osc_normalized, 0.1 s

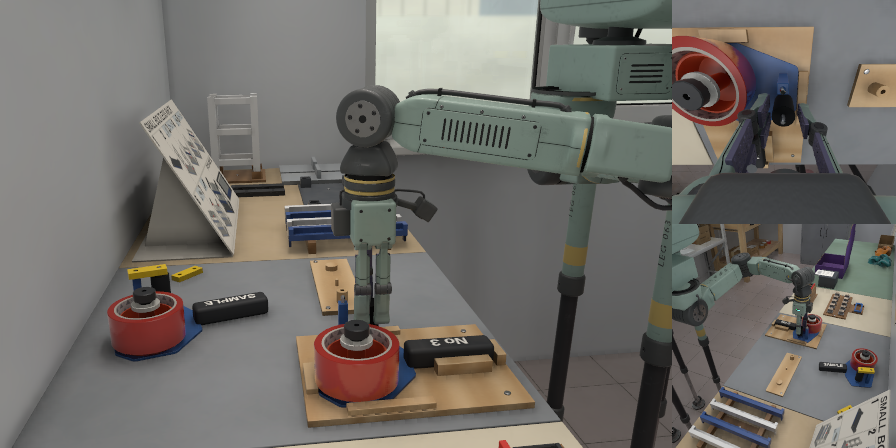R 616 233 71, 0 0 -100, -3 -100 0, 35. Base. Camera 758 939 406, -13 -95 -30, -99 14 -1

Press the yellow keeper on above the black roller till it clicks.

[0.000, 0.000, 0.000, 0.000, 0.000, 0.000, 0.36, 0.000, 0.000, 0.000]
